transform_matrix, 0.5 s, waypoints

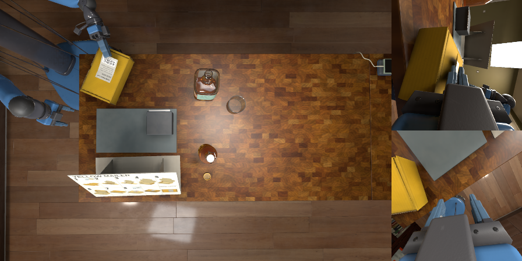R 456 -233 121, 21 0 -98, 4 -100 0, 60. L 485 101 100, 68 -69 -26, 2 -34 94, 6. Base. Camera 1002 -56 1175, 0 2 -100, 90 44 1
right matrix: 0.977 0.042 0.208 0.456 0.042 -0.999 0.004 -0.233 0.208 0.005 -0.978 0.121; gripper: 0.060
left matrix: 0.738 0.016 0.675 0.485 0.640 -0.337 -0.691 0.101 0.216 0.941 -0.259 0.100; gripper: 0.006
base: 0.000 0.000 0.000

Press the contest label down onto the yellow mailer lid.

left matrix: 0.738 0.020 0.674 0.470 0.634 -0.362 -0.683 0.167 0.231 0.932 -0.280 0.130; gripper: 0.035
